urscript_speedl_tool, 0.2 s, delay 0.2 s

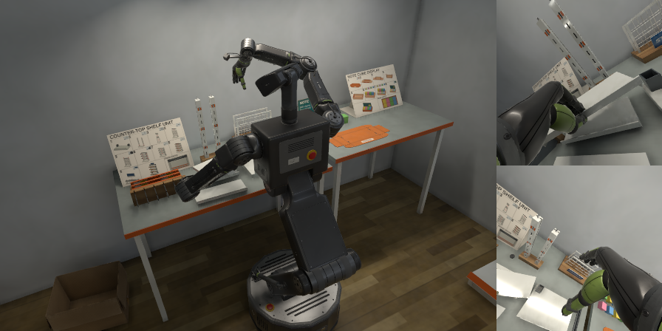R -85 556 1658, 0 100 0, -42 0 91, 96, tips 15 -12 123, 21 106 124, 4 106 125, -13 107 122, -28 104 102. L -197 929 1518, -30 87 39, 52 50 -69, 0, tips 15 -35 124, 20 -50 125, 4 -49 125, -12 -49 121, -28 -49 109. Base. Camera 1798, -4 53 85, 100 7 0

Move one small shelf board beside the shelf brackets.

speedl(in_tool([-0.002, -0.002, -0.001, 0.00, 0.00, 0.00]), a=5) # right
rq_move(0) # right
set_thumb([0.000, 0.000, 0.000]) # right
set_index([0.000, 0.000, 0.000]) # right
set_middle([0.000, 0.000, 0.000]) # right
set_ring([0.000, 0.000, 0.000]) # right
set_little([0.000, 0.000, 0.000]) # right
speedl(in_tool([0.002, 0.000, -0.001, 0.00, 0.00, 0.00]), a=5) # left
rq_move(255) # left
set_thumb([0.000, 0.000, 0.000]) # left
set_index([0.000, 0.000, 0.000]) # left
set_middle([0.000, 0.000, 0.000]) # left
set_ring([0.000, 0.000, 0.000]) # left
set_little([0.000, 0.000, 0.000]) # left
set_base([-0.106, -0.098, 0.59])
